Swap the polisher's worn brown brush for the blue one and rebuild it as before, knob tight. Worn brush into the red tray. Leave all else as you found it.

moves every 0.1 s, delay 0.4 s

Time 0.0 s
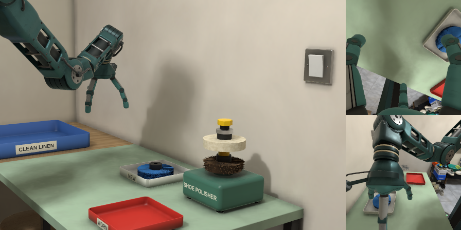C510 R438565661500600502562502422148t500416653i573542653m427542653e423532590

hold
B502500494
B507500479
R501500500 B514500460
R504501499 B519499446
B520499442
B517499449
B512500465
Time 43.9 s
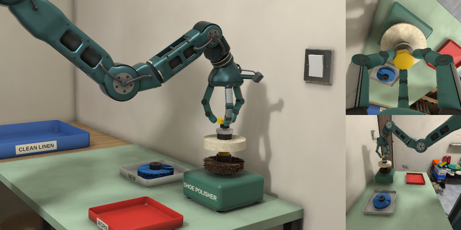C510 R535562584500600500420500440040t500472653i525515653m475514652e466533552

R499499500500480500500t500512495i483490492m514492494
R499499500500462501500t500513495m514492493
R500499500500452501500t500514494i482489491m515491493
R500499500500449500500t500515494i480488490m517490492
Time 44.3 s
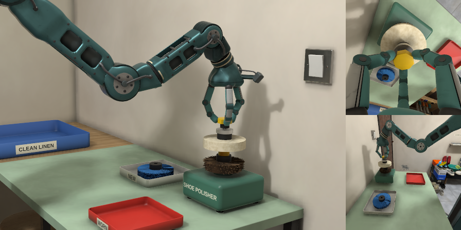C510 R535562584500600500421500439035t500474652i523514652m479512651e466533552

R500499500501449500500t500517493i478487488m520489490
R500499500501450500500t500519491i475485485m522487487
R500499500500451500500t500520491i474484485m523487487
R500499501500455500500t500515494i480488490m518490491
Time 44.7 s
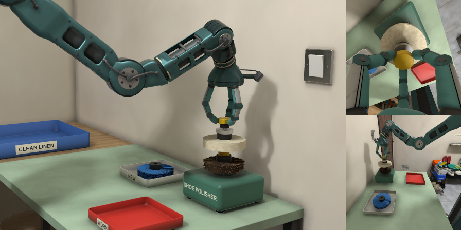C510 R535562584500600499471499404035t500474652i523514652m479512651e471528550

R500499501501472500500t500505498i493496497m506496497
Rt500499500i501500500m499500500
R500499501500499500500t500498500i501501500
R500499501499503500500t500498500i501501500m499501500
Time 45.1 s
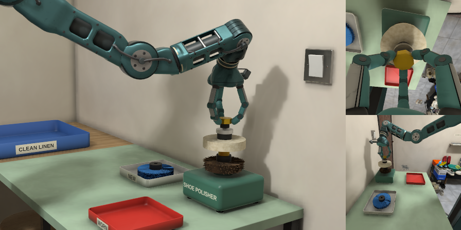C510 R535562584500600499539499408035t500474651i523513652m479512651e479516550

R500500501499518500500t500498500i501501500m499501500
R500501500500536500500t500497500i503502500m497502500
R499501500500547500500
R499500499500550500500t500498500i502501500m498501500
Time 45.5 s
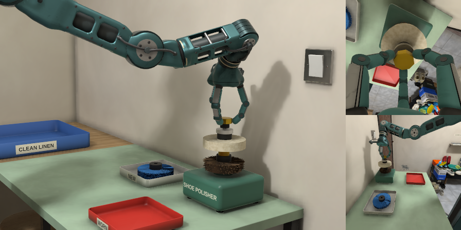C510 R535561584500600500547500411040t500472652i526515652m477513651e481513551

R499500500500551499500t500498500m497501500
R500500500500551499500t500498501m497501501
R500500501500551500500i501500500
R500500501500547500500t500501501i498499501m501499501
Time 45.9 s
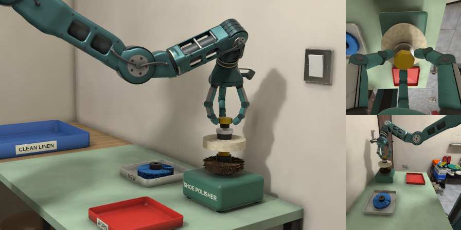C510 R535562584500600500489500401046t500469652i528516652m474515652e473525549

R500500501500529500500t500505500i496498500m504498500
R499500500500511500500t500505500
Rt500506500i495497500m504497500
R500500500500497500500t500503499i496497499m504498499
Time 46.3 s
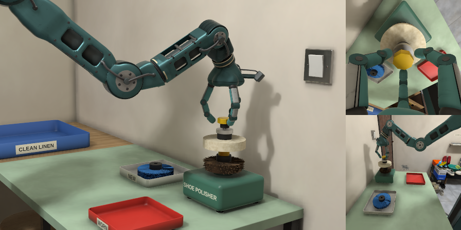C510 R535561584500600500426500433049t500467653i528516652m472516652e467533552

R500500500500480500500t500513495i483490493m516491493
R499500500500462500500t500522489i473484484m526485485
R500500500500451500500m524486486
R500500500500449500500t500517492i478487488m519489490
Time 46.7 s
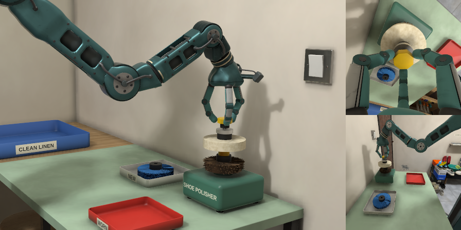C510 R535561584500600500421500439039t500472653i525514653m477514652e466533552

R500499500500449500500t500518492i477486487m520488489
R500499500500449500500
R500499501500451500500
R500499501501456500500t500514494i482489491m515491492
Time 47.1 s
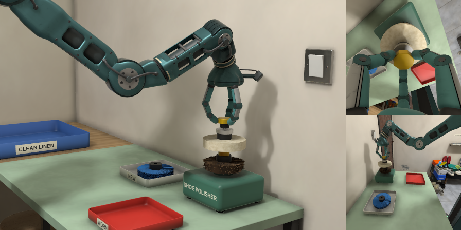C510 R535562584500600500471500404035t500474652i523513652m479512651e471528549

R500499501501472500500t500505499i494496498m506497498
R500499502500489500500t500499500i501500500m499500500
Rt500499500
R499500501499503500500t500498500i501501500m499501500
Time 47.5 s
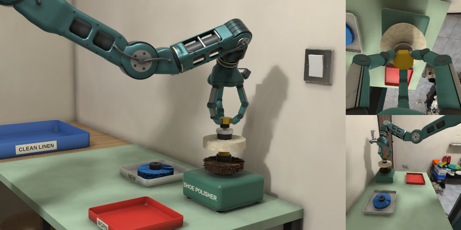C510 R535562583500600500539500408035t500474652i523513652m479512651e479516550

R500500501500519500500t500497500i501501500m499501500
R500501500500537500500t500496500i503502500m496502500
R500501499500547500500t500496500i503502500m495503500
R500500499500550500500
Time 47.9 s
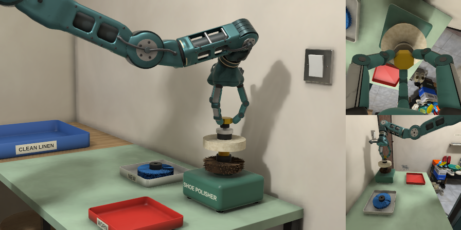C510 R535561584500600500547500412040t500472652i526515653m477513652e480513551

R500500500500551500500
R499500501500551500500m499501501
R499500501499550500500t500499501
R500500501499547499500t500502501i497498500m501499501
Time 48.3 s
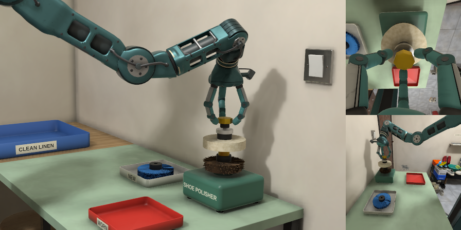C510 R535561584500600500488500401049t500467652i529516653m472516652e473525549

R500500501500530499500t500505500i495497500m504497500
Rt500506500m505497500
Rt500506500i495497500m505497500
Rt500503499i496498499m503498499
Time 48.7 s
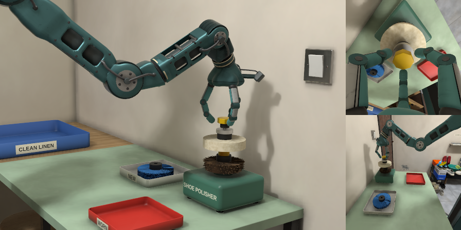C510 R535561584500600500426500432050t500467653i529516653m471517653e467533552

Rt500511496i486492494m513493494
Rt500515493i481489490m517490491
R500500500500496500500t500513494i484491492m513492493
R500499500500480500500t500511495i485491493m511494495
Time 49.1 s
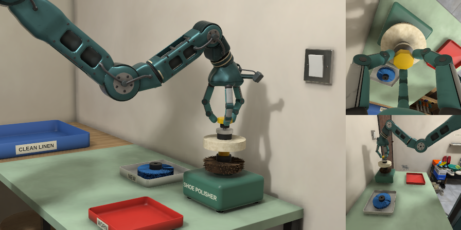C510 R535561584500600500420500440039t500472653i525514653m476514653e466533552

R499499500500462500500t500512496i484491493m512493495
R500499500500452500500t500514495i482490492m514492494
R500499500500450501500t500515494i480488490m516491492
R500499500500449501500t500517492i478487488m518489490
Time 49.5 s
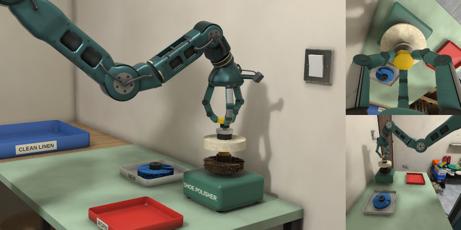C510 R535562584500600500427500431036t500473652i523513652m479512651e466533552

R500499500501449500500t500518492i476486487m520488489
R500499500501451500500t500519491i476485486
R500499501501456500500t500514494i481489491m516491492
R500499501500472500500t500505499i493496498m506497498
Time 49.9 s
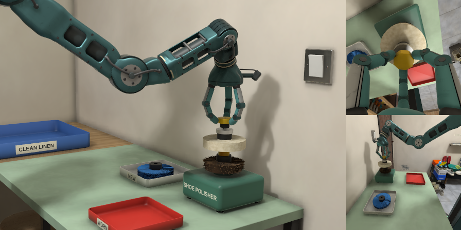C510 R535562584500600499489499401035t500474652i523513652m479512651e473525549

Rt500499500i501500500m499500500
Rt500499500i501501500
R500500501500503500500t500498500i501501500m499501500
R500500501500519500500t500498500i501501500m499501500
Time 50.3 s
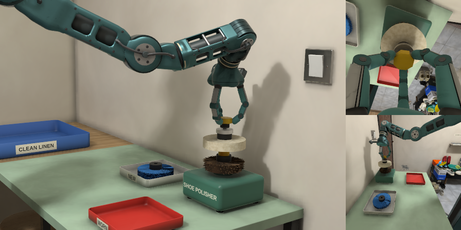C510 R535562584500600500546500411036t500474652i523514652m478512651e480514550

R500500500500536500500t500496500i503502500m497502500
R499501499500547500500
R499500499500550500500m498501500
R499500500500551500500t500498500m498501500
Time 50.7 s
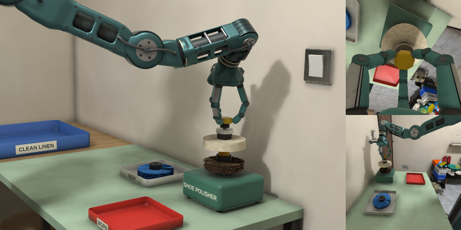C510 R535561584500600500539500408041t500471652i526515653m476514652e480515550

R500500501500551500500m498501501
R500500501500550500500m498501501
R500500501500546500500t500502501i497498500m501499501
R500500501500529499500t500504500i495497500m504498500
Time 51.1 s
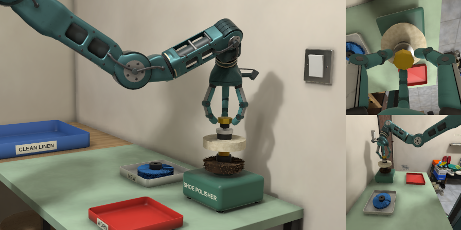C510 R535561584500600500470500404047t500468652i529516653m473515652e471528549

Rt500505500
R499500500499502500500t500505500i496497500m505497500
R499500500500497501500t500503499i495497498m504498498
R500500500500481501500t500511496i485491493m514492494
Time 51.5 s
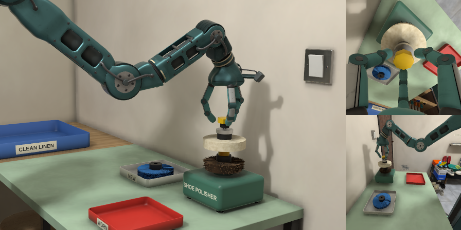C510 R535561584500600501421500439045t500469653i526515653m473515653e466533552

R500500500500462500500t500515494i480489490m518490491
R500500500500451500500t500514494i482490491m516491492
R500499500500449500500t500514494i481489491m516491492
R500499500500449500500t500516493i479488489m518490490
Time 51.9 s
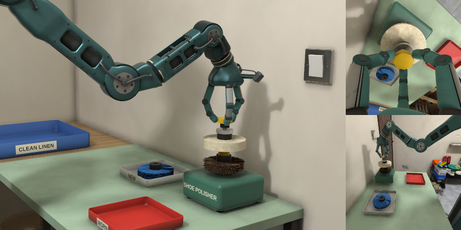C510 R535562584500600500426500432037t500473652i524514652m478513651e467533552

R500499500501449500500t500518492i477486487m521488489
R500499501501450500500t500519491i475486486m522487488
R500499501500455500500t500514494i481489491m517490492
R499499501500472500500t500505499i493496498m506497498
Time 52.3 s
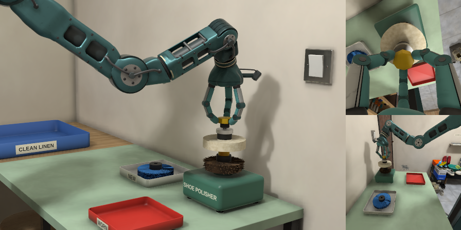C510 R535562584500600499489499401035t500473652i523513652m479512651e473526549

Rt500499500i501500500m499500500
Rt500498500i501501500
R499500501500503500500t500498500i501501500m499501500
R500500501500519500500t500498500i501501500m498501500
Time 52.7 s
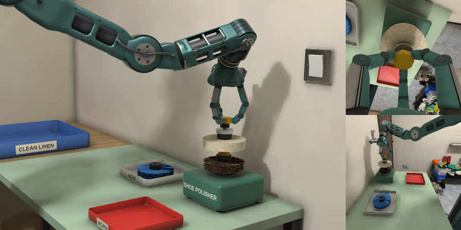C510 R535561583500600500547500411036t500473652i523513652m479512651e480514551

R501500501499537500500t500497500i502501500m497502500
R500501500499547500500i502501499
R500500500500550499500t500498500m497502500
R499500499500551499500t500498500i502501500
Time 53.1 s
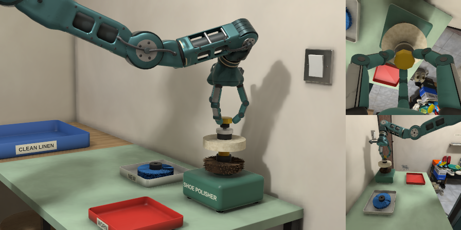C510 R535561584500600500539500408041t500471652i526515653m476514652e480515550

R499500500500551500500m497501500
R499500501500550500500m498501501
R500500501500547500500t500502501i498499501m501499501
R500500501500530499500t500504500i496498500m503498500
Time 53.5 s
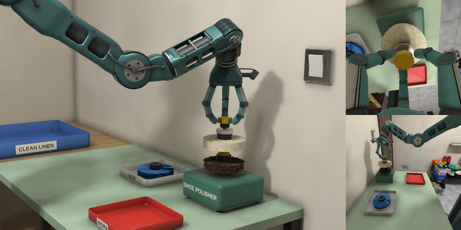C510 R535561584500600499470500405047t500468652i528516652m473516652e471528550

Rt500504500m504498500
R500500500500501500500t500505500i495497500m504498500
Rt500504500m504498500
Rt500506498i491495497m508495497
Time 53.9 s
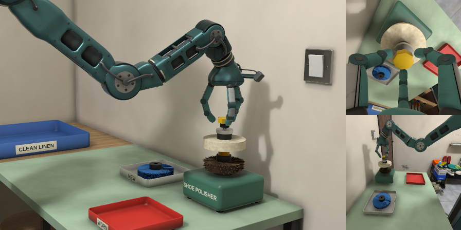C510 R535561584500600500421500439046t500469652i527516653m473516652e466533552

Rt500515493i479488489m519489490
R500500500500497500500i481489490m516491492
R500500500500485500500t500512495i483490492m513492494
R499499500500471500500m513492494
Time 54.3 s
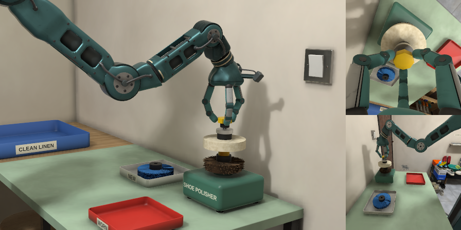C510 R535561584500600500420500440038t500473653i524514653m477513652e466533552

R499499500500463500500t500512495i483490491m514492493
R500499500500462500500t500513495
R500499500500462500500
R500499500500464500500t500514494i481488490m516491492
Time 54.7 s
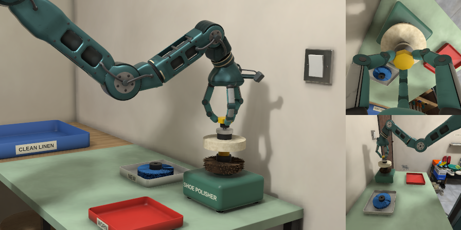C510 R535561584500600500434500425035t500474652i523513652m479512651e467532551

R500499500501477500500t500517493i477487488m519489490
Rt500519491i475485485m522487487
R500498500500499500500t500518492i476486487m520488489
R500496500t500513495i481489491m515491493
